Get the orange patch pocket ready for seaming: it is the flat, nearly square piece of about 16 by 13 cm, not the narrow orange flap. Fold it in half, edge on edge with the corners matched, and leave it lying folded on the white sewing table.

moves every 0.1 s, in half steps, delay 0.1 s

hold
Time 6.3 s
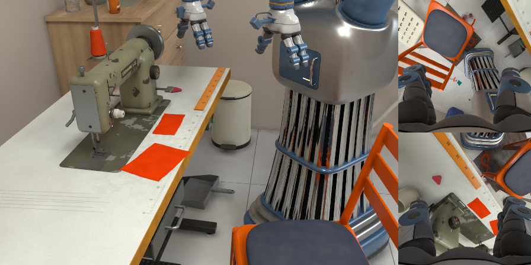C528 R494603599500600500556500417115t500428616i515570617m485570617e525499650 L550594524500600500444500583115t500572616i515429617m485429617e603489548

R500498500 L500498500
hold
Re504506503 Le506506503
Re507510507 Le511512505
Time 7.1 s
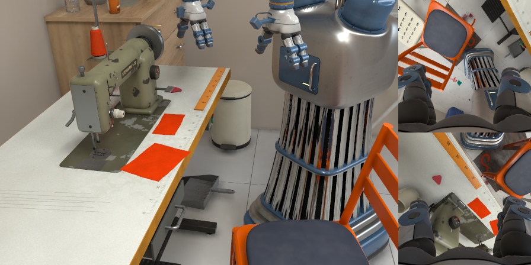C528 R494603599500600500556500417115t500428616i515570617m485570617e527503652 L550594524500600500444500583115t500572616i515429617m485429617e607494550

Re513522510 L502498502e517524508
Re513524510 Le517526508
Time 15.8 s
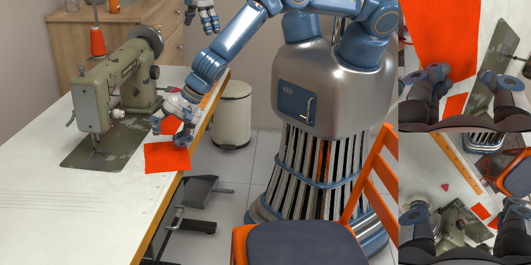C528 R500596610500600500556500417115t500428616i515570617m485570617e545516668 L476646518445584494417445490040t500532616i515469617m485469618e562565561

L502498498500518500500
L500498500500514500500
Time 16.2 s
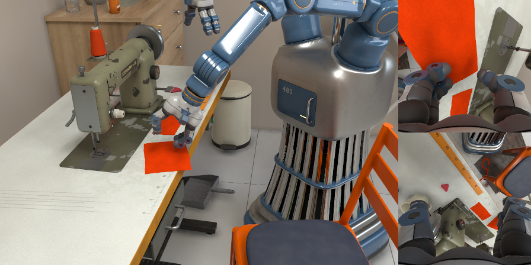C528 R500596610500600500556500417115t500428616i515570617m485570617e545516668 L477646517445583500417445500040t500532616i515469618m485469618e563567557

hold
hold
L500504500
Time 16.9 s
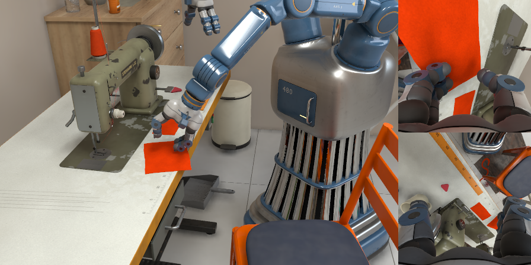C528 R500596610500600500556500417115t500428616i515570617m485570617e545516668 L476650517446584501416446500040t500532616i515470618m485469617e563570557

L502520500
hold
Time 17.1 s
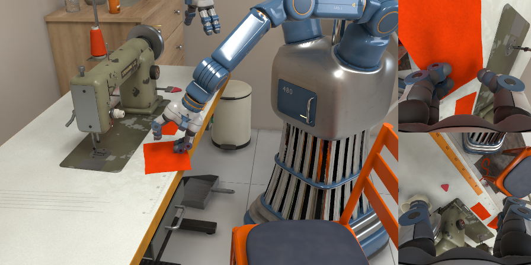C528 R500595610500600500556500417115t500428616i515570617m485570617e545516668 L477650517446584500416446500037t500532616i515472617m485472617e563571556

L498514500
L498512500i501496501m500496501
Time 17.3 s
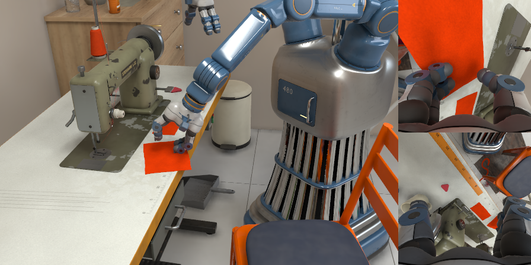C528 R500596610500600500556500417115t500428616i515570617m485570617e545516668 L477651517446584500416446500037t500532616i515472617m485472617e563571557

hold
Li501495501m500495501
hold
Li501495501m500494502
L498512502498496502500i501494501
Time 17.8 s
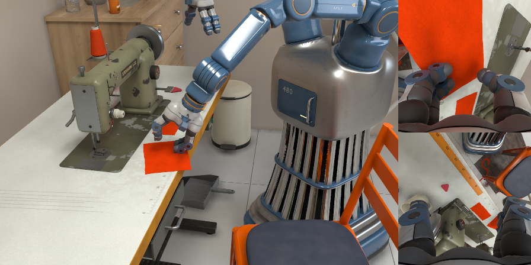C528 R500596610500600500556500417115t500428616i515570617m485570617e545516668 L477651517446584500416446500037t500532616i515472617m485472617e563571557

L498510502498488502500m500494502
L496512502500480502500i501494501
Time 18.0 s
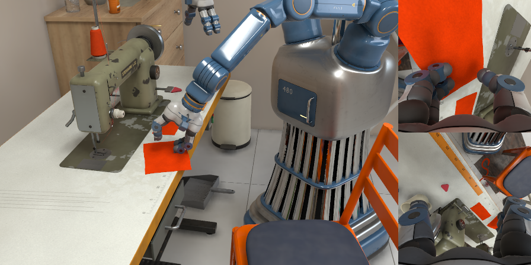C528 R500596610500600500556500417115t500428616i515570617m485570617e545516668 L477650517446584498416446499038t500532616i515471617m485471617e562570558

L496512502500472502500m500494501
L498512502500466502500m499494501
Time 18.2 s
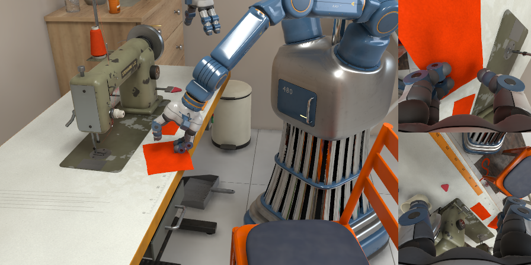C528 R500596610500600500556500417115t500428616i515570617m485570617e545516668 L476650517446584494417446491039t500532616i516470617m486471617e561569561

L498514502500464502500i500495501
L499514504502462502500m498494501
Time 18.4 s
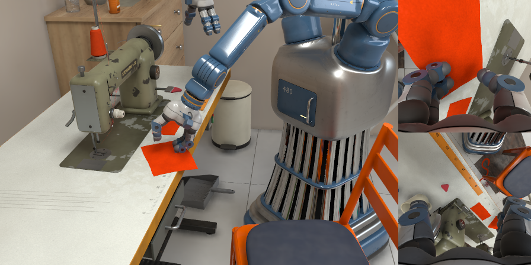C528 R500596610500600500556500417115t500428616i515570617m485570617e545516668 L476650517447584487419445481039t500532616i516469617m486470617e560568565

L499514504502462502500
L499514504500468500500i499496502m497494502
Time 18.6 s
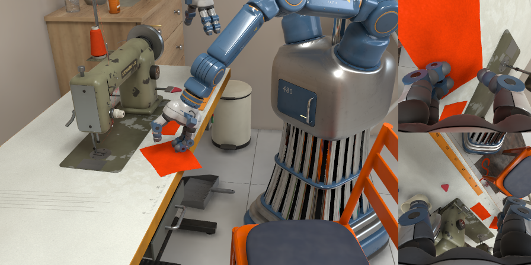C528 R500596610500600500556500417115t500428616i515570617m485570617e545516668 L476650517449584480422445469039t500532616i517470617m487470617e558569570

L499514504500474500500i498495502
L499514504500484502500m496494502
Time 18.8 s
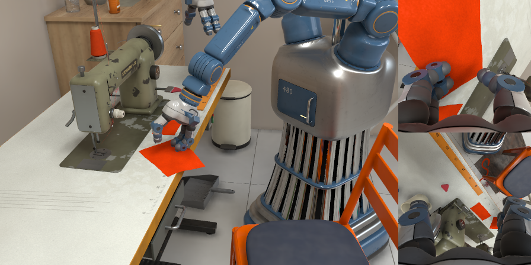C528 R500596610500600500556500417115t500428616i515570617m485570617e545516668 L476650517451584475425445463039t500532616i517469617m487470617e557570572

L501514504500492502500i498496501
L500514502
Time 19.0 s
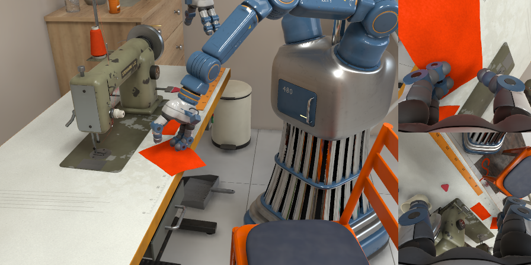C528 R500596610500600500556500417115t500428616i515570617m485570617e545516668 L476650517453584472428445458039t500532616i516469618m486470617e557571575

Li498496501m496493501
hold
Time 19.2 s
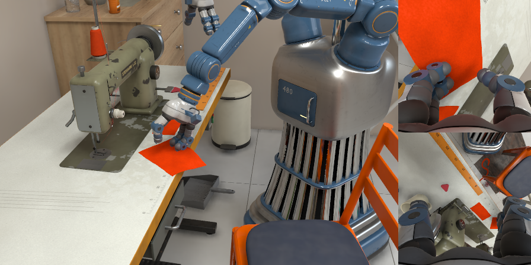C528 R500596610500600500556500417115t500428616i515570617m485570617e545516668 L476650517453583472428445457039t500532616i516470618m486470617e556571575

L500508502
L500498502i498495501m496493502
L502486500499504504500
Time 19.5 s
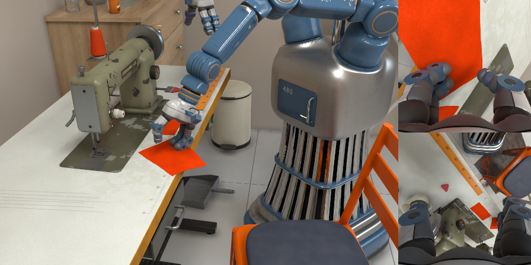C528 R500596610500600500556500417115t500428616i515570617m485570617e545516668 L476650517453584472428445457040t500532616i514469618m484469617e557570575

L505476495495512509500
L514476486492518513500i501501500m501501500
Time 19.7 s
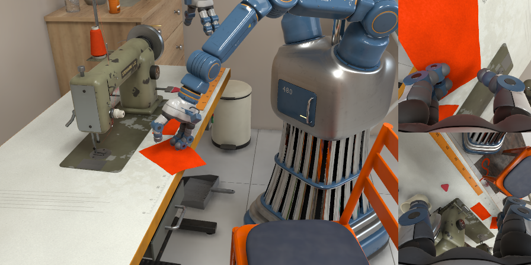C528 R500596610500600500556500417115t500428616i515570617m485570617e545516668 L476649517452583472428444458043t500532616i514467618m482466619e557569575

L525486479490524515500i502503499m503504499
L527496478490526515500i502504499m503505499
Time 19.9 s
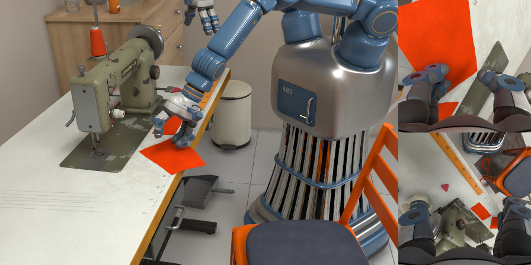C528 R500596610500600500556500417115t500428616i515570617m485570617e545516668 L478646515444579474428438467044t500532616i514466618m482465619e563559564

L524500481490524513500i501503499m502504499
L522500483489522511500
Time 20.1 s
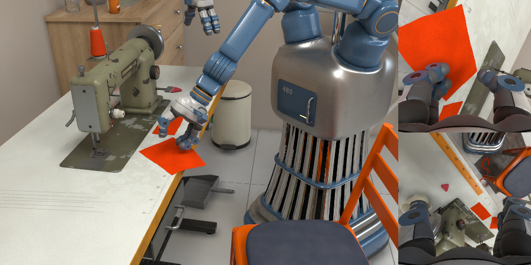C528 R500596610500600500556500417115t500428616i515570617m485570617e545516668 L482646512438574476429433476041t500532616i515468618m484468618e571557550

L522498481490524513500
L525498477488528518500
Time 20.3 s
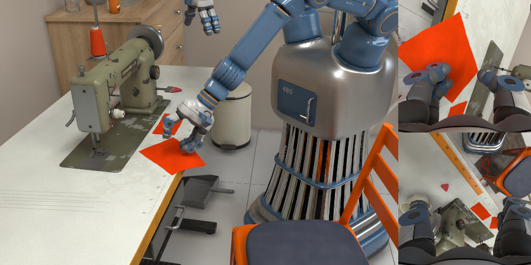C528 R500596610500600500556500417115t500428616i515570617m485570617e545516668 L484647510433571478431430485040t500532616i515469617m485469618e580560537

L531500472488530520500
L533502472488530520500
